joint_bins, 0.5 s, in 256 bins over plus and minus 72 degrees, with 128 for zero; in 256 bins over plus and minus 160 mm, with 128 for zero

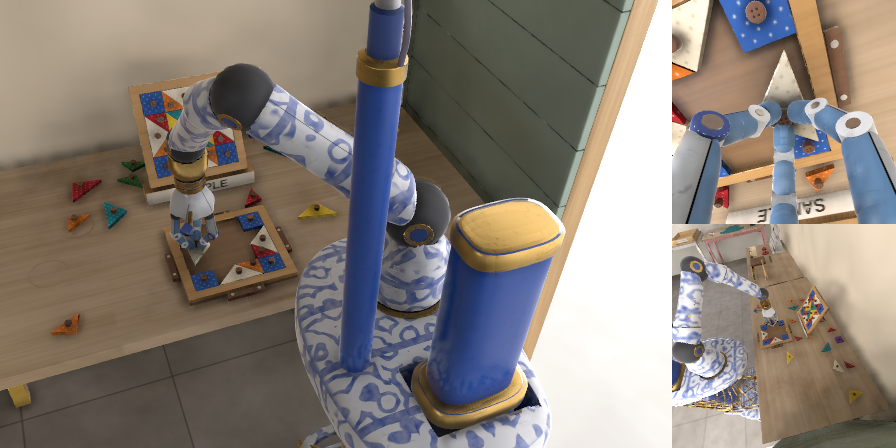R joints -68 49 -37 105 44 41 -35, 413 299 60, 0 1 -100, 76 65 1, 8, tips 0 -11 146, 10 6 146, -11 6 146. Torso joints 577. Base. Camera -702 492 1107, 68 -31 -67, -38 -92 4

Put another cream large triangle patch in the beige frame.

127 129 128 127 129 128 130 0 128 128 128 128 128 128 128 128 128 128 128 128 128
